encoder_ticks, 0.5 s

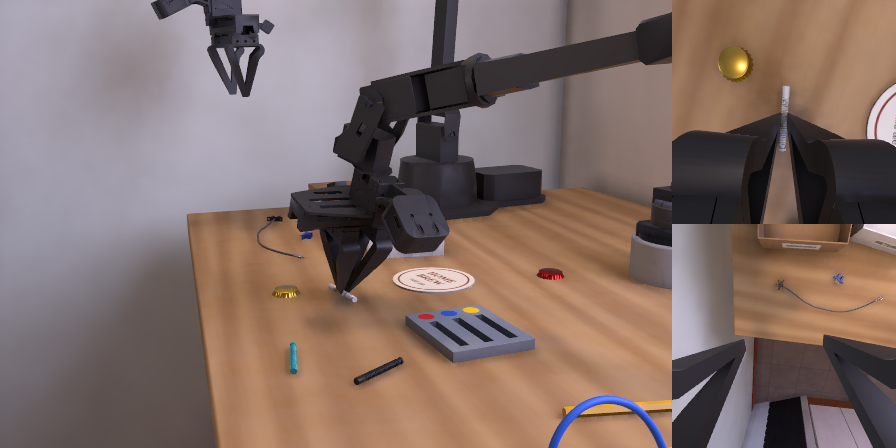R joints 0 -4 97 -1 87 -4, 395 -471 212, -1 -1 -100, -7 100 -1, 66. L joints 60 52 49 3 61 157, 371 -78 17, 12 -29 -95, -99 -15 -8, 5. Camera 620 605 250, -32 -92 -22, -94 34 -2
2053,1999,3156,2038,3042,2007,66,2726,2637,2606,2080,2746,3829,5

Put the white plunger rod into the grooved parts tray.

2053,1999,3156,2038,3042,2007,66,2712,2509,2772,2111,2717,3772,0
